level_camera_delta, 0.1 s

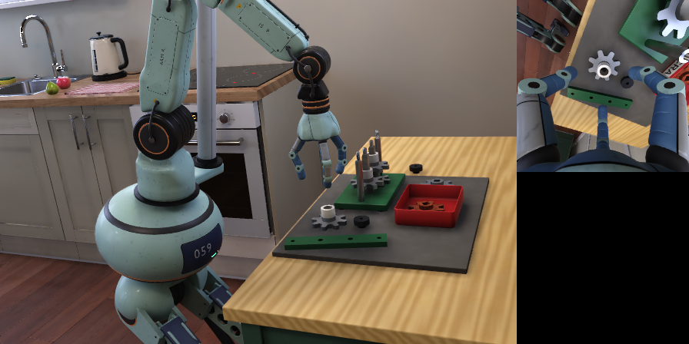R 91 455 1305, 0 100 1, 91 0 -41, 84, tips 0 -50 147, 43 25 146, -43 25 147. Base. Camera 587, -4 31 95, 99 12 0

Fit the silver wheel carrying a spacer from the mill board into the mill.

R496542496499500500501t500499500i500500500m500501500
